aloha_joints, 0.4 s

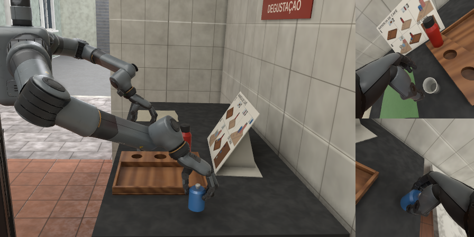R joints 3 80 -35 109 27 -50 81, 518 -455 88, -1 1 -100, 87 -49 -1, 43, tips 17 16 124, 26 74 125, 6 78 125, -15 69 121. L joints 57 67 -70 115 -135 55 -120, 506 109 138, 0 0 -100, -97 24 0, 68, tips 17 -4 124, 27 -89 125, 6 -89 125, -16 -89 121. Torso joints 729. Base. Camera 117 -1228 577, 37 88 -29, 93 -38 4
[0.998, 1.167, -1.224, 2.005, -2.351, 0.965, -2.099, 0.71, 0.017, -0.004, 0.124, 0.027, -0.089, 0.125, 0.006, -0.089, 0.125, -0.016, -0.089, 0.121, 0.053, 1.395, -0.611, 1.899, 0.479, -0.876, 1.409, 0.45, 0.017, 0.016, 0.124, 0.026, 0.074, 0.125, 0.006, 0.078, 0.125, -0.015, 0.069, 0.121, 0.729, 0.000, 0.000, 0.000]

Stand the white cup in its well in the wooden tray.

[0.962, 1.112, -1.255, 1.990, -2.433, 0.948, -2.077, 0.72, 0.017, -0.004, 0.124, 0.028, -0.089, 0.125, 0.006, -0.090, 0.125, -0.016, -0.090, 0.121, 0.052, 1.396, -0.610, 1.900, 0.477, -0.875, 1.411, 0.29, 0.018, 0.031, 0.121, 0.025, 0.067, 0.123, 0.006, 0.069, 0.123, -0.015, 0.069, 0.121, 0.730, 0.000, 0.000, 0.000]
